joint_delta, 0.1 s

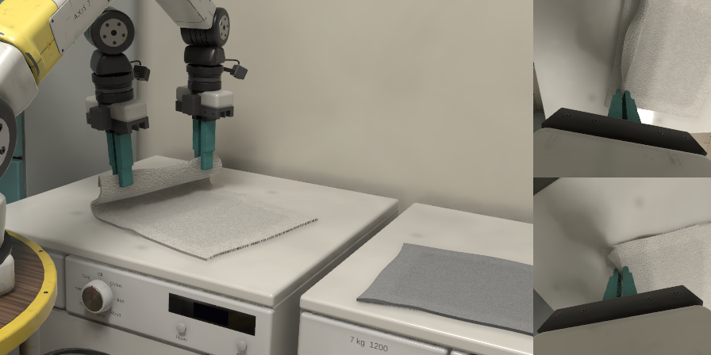R joints -8 51 -5 69 -7 61 21, 733 -109 70, 1 -1 -100, -23 -97 1, 6. L joints -29 32 -2 111 -15 35 25, 539 -63 74, 11 -3 -99, -23 -97 1, 5. Camera -547 -885 458, 86 43 -27, 46 -89 5

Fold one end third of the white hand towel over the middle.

R537494507535497465477501 L463536497487497482536498
